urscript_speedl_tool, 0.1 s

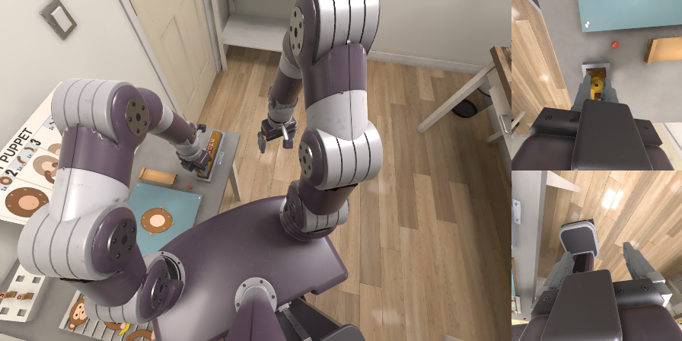R 69 637 396, 0 100 0, 92 0 40, 94. L -195 698 324, 0 100 -1, -90 1 44, 23. Base. Camera 762, 0 91 42, 100 0 0

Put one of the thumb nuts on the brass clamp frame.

speedl(in_tool([0.000, 0.000, 0.000, 0.00, 0.00, 0.00]), a=5) # right
rq_move(0) # right
speedl(in_tool([0.000, 0.000, 0.000, -0.01, 0.02, 2.03]), a=5) # left
rq_move(254) # left
set_base([0.000, 0.000, 0.00])
